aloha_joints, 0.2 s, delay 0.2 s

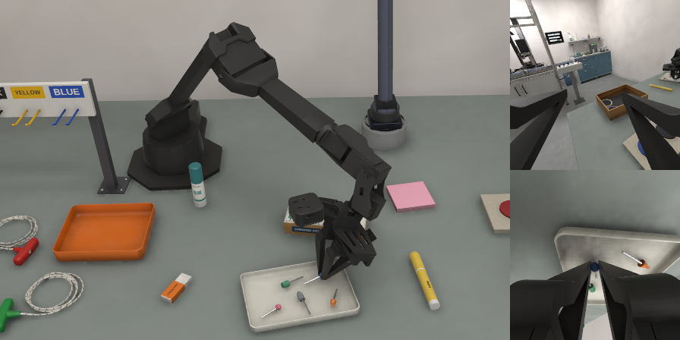R joints 48 42 68 -22 83 124, 442 -164 22, 14 -41 -90, 94 33 0, 8. L joints -76 -31 148 78 100 48, 278 534 262, 88 -47 -10, -48 -85 -23, 66. Camera 1218 -203 789, -81 -6 -58, -3 100 -7
[-1.329, -0.543, 2.576, 1.367, 1.750, 0.844, 1.00, 0.834, 0.734, 1.195, -0.392, 1.451, 2.158, 0.13]

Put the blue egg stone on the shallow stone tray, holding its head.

[-1.329, -0.543, 2.576, 1.367, 1.750, 0.844, 1.00, 0.835, 0.736, 1.200, -0.392, 1.443, 2.161, 0.06]
